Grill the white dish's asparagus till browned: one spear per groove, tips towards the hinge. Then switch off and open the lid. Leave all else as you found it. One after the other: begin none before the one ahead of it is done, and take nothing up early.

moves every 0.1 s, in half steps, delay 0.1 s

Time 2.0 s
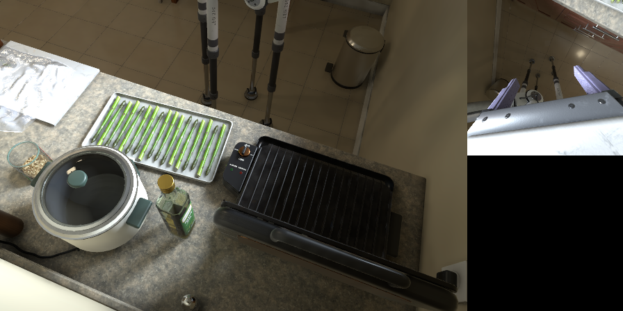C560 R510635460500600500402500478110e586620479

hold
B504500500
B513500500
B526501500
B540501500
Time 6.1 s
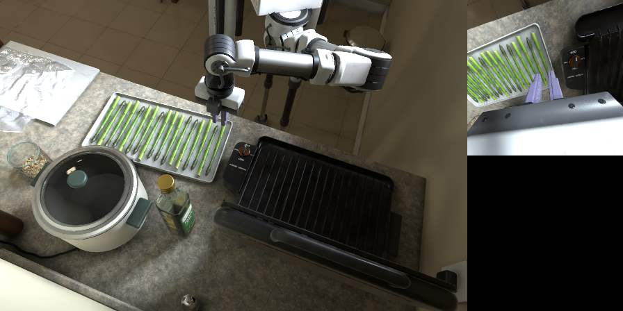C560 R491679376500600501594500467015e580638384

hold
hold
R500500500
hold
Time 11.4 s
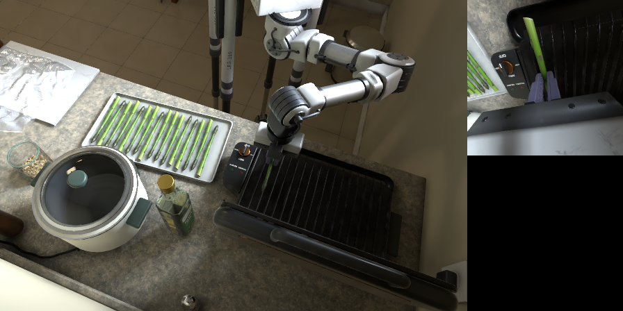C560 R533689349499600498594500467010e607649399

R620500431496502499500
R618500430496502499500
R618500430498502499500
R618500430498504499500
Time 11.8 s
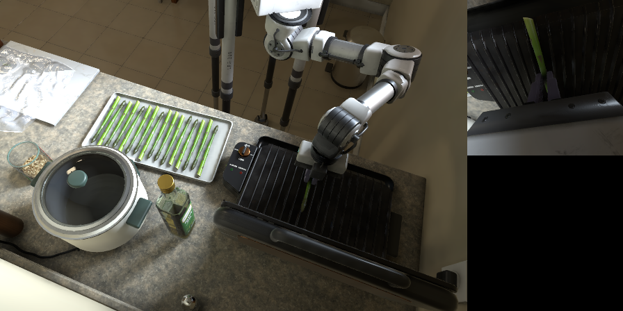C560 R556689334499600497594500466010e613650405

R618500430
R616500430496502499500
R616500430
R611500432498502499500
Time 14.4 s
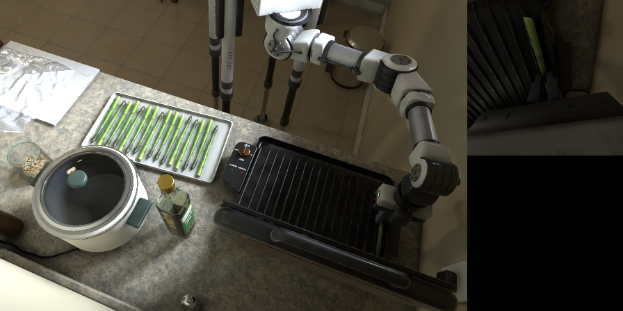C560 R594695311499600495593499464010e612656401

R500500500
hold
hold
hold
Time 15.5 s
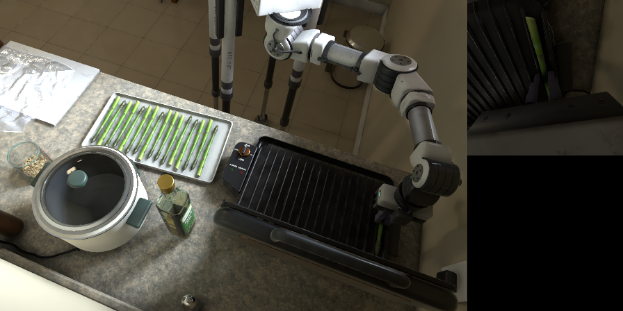C560 R594695311498600495593501464014e612656401

hold
hold
R490478507
R473458515500504500500
R437460536499518498500
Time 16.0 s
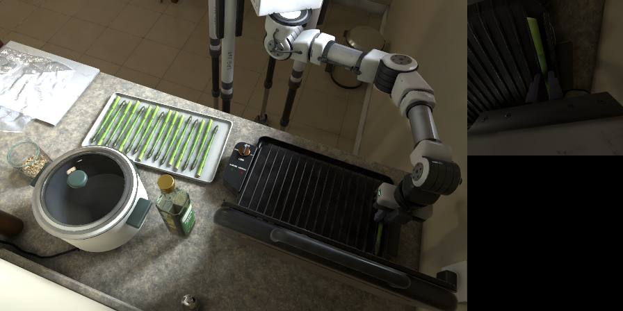C560 R591690313498600495593500462014e612654402

R407482554501538498500
R388496561501564496500
R388500561501584496500e504494507
R388502561501594496500e499494502
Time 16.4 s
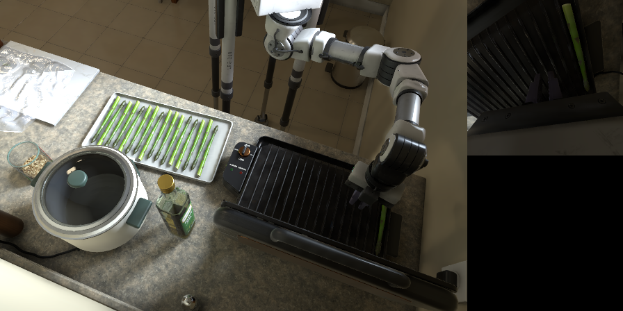C560 R572688324499600496572498431014e613652405

R390500562501596496503
R390500562501598496500e488484492
R391500560501598496500e482478489
R393500561501598496500e477486479
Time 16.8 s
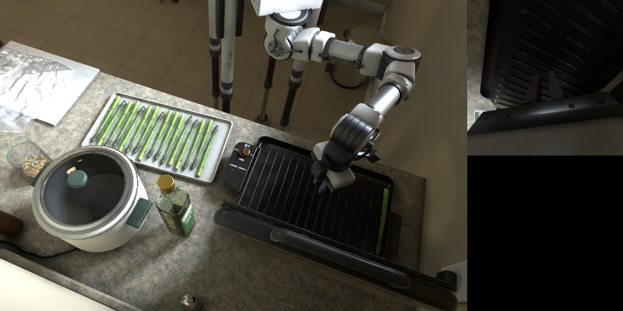C560 R551688336499600496514497401017e612649404

R391500560502598499500
R393502561502596499500
R393502561502596499500
R393500561501596498500e454496457
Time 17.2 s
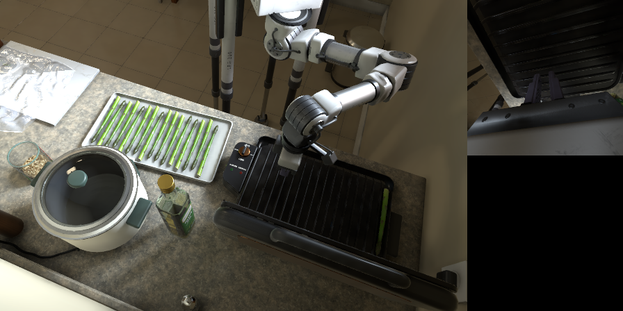C560 R530688349499600498449498414017e606650396

R393500561501596498500e447478462
R393500561501596498500e441480460
R393504561502596499500
R393514561502596499500
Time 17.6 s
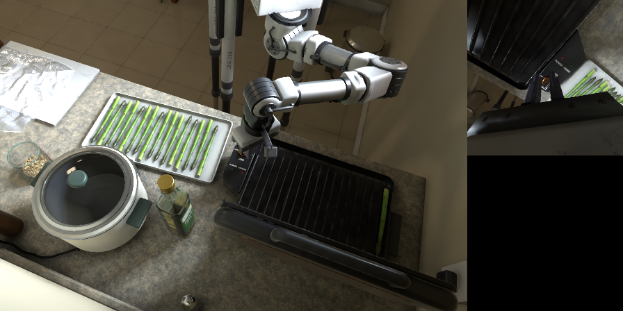C560 R508688361500600499406499465017e594648388

R396528557502594499500
R403550555500582500500
R411568549500564500500
R431572538500538500500
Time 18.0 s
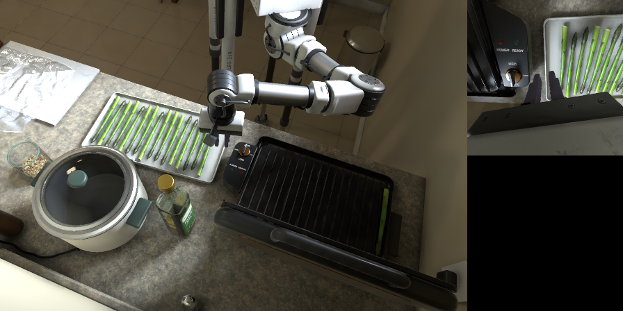C560 R489697372500600499402500521017e578654377

R453560526500518500500
R477534514
R492512506
hold
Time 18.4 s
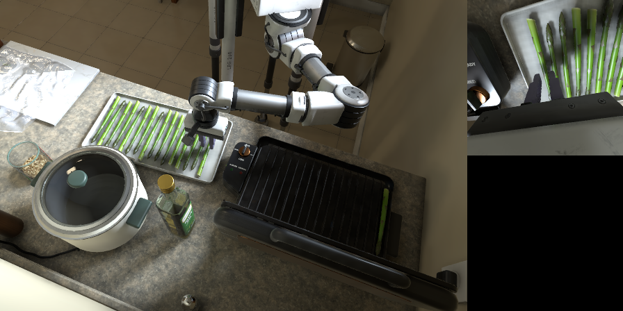C560 R482705376500600500404500529017e573657374

hold
R501502498
R503506497502502501500
R504510495
R504510495500502500500
R503510497
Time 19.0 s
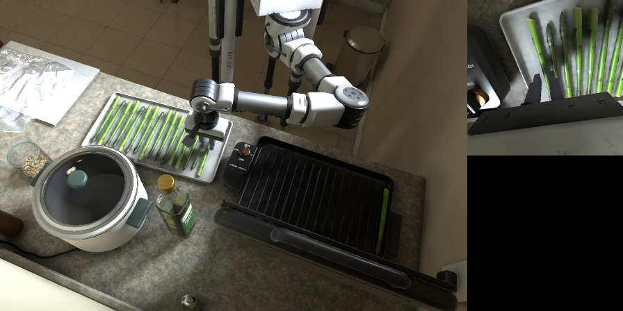C560 R483707375500600500405499530017e574658374

R502510499
R502510499
R502510499
R502510499
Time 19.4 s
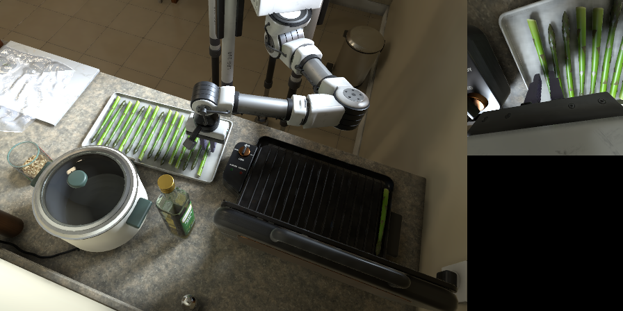C560 R483709375500600500405500530017e574659374

R502510499
R502510501
R500504500
hold
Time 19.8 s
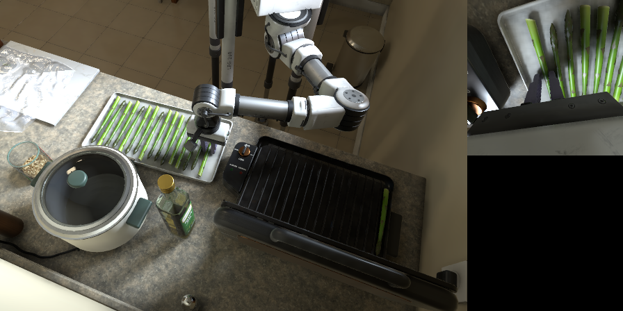C560 R484711375500600500405500530017e575660374

R500500500500502500497
hold
R500500500
hold
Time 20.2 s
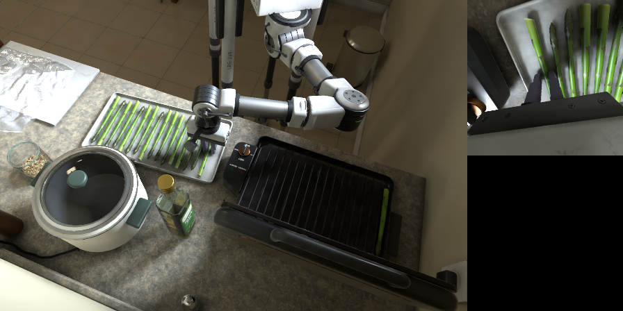C560 R484710375500600500405500531014e575660374

R500500500500500500497
R500500500
R500500500500500500497
hold
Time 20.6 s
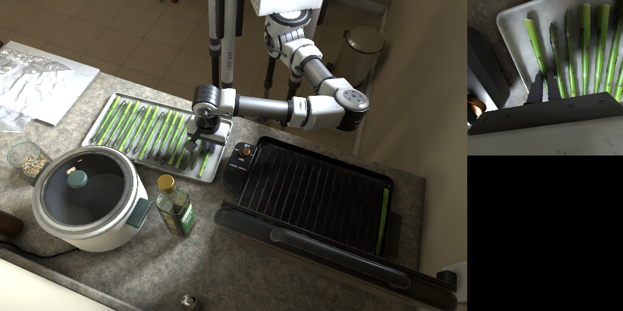C560 R484710375500600500405500531010e575660374

hold
hold
R500470500
R502436501500496500500
R510400495500482500500
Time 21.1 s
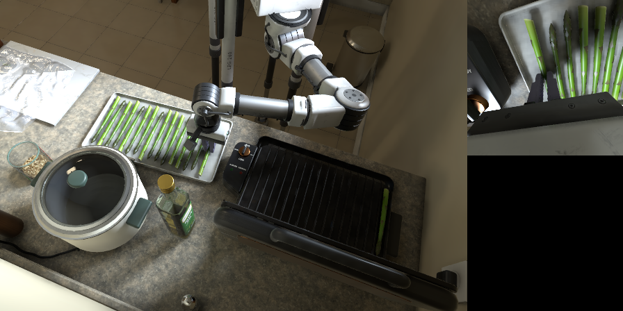C560 R484705375500600500405500530009e574657375

R525390486500462500500
R557408469499438502500
R587442452499418502500
R605474439499406502500
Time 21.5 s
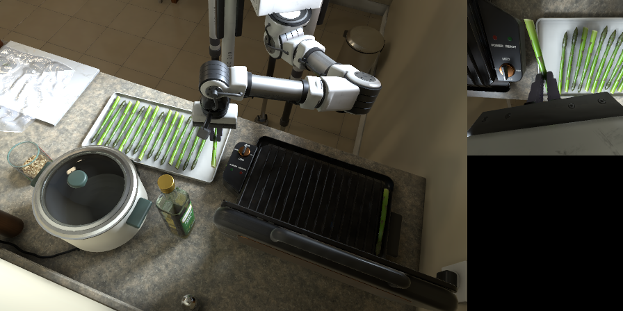C560 R494687369499600499400499492009e583647381

R608492438500402500500
R608500438500402500500
R610502436499402502500
R610502436499402502500
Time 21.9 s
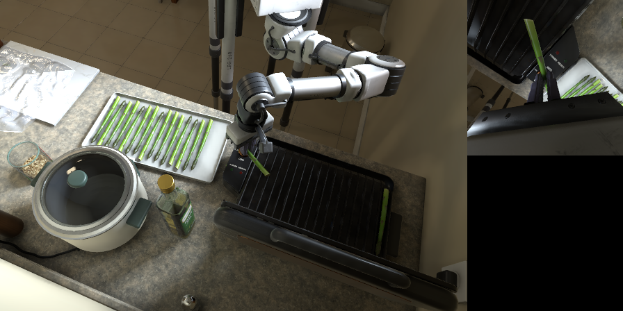C560 R515686356499600499428498431009e598644392

R610500438499402502500
R608498438499404502500
R610498438498404501500
R610500438497402503500
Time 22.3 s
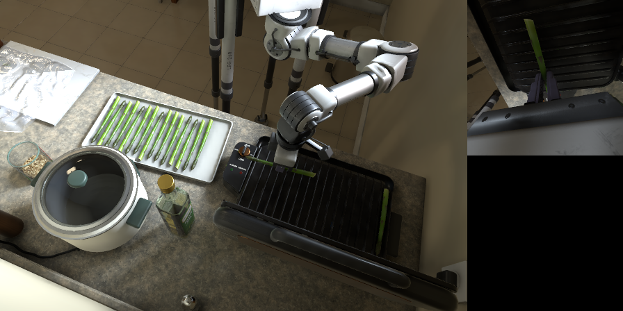C560 R537686344499600498487498401009e607642402

R610500438499402504500
R610500438499404504500
R608500438499404504500
R608500438499402504500
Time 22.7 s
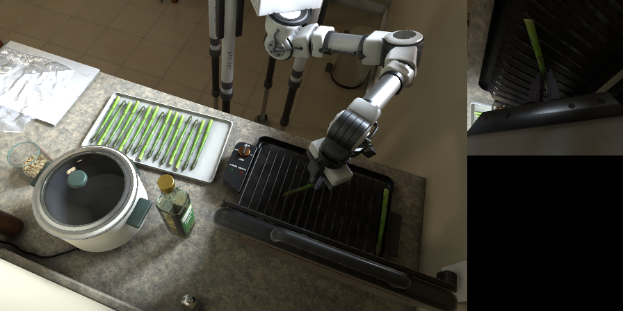C560 R561686329498600496559498419009e611640408

R610500438499406504500
R612502437499418504500
R610506436499436502500
R592514448499462502500
